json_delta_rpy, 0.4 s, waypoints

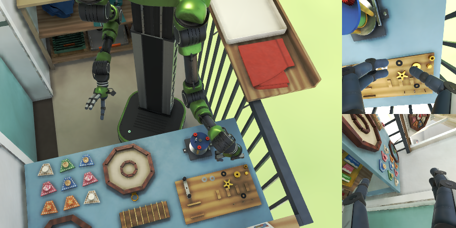R 392 -169 153, 99 7 -15, 16 -26 95, 126, tips 0 -75 146, 12 74 147, -12 74 147. L 433 543 117, 0 -4 -100, -25 97 -4, 39, tips 0 29 130, 12 -28 131, -12 -28 131. Base. Camera 1038 372 1674, -44 -10 -89, -27 96 3

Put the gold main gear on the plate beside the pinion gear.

{"right": {"position": {"x": 0.3, "y": 0.3, "z": -0.1}, "rotation": {"roll": 0.1, "pitch": 0.0, "yaw": 0.0}, "thumb": {"thumb_x": 0.0, "thumb_y": 0.1, "thumb_z": 0.0}, "index": {"index_x": 0.0, "index_y": -0.1, "index_z": 0.1}, "middle": {"middle_x": 0.0, "middle_y": -0.1, "middle_z": 0.0}}, "left": {"position": {"x": 31.5, "y": 81.1, "z": -76.3}, "rotation": {"roll": 2.6, "pitch": -0.1, "yaw": 34.5}, "thumb": {"thumb_x": 0.0, "thumb_y": 0.1, "thumb_z": -0.1}, "index": {"index_x": 0.0, "index_y": -0.1, "index_z": -0.1}, "middle": {"middle_x": 0.0, "middle_y": -0.1, "middle_z": -0.1}}, "base": {"forward": 0.1, "left": -0.1, "turn_left": 0.0}}
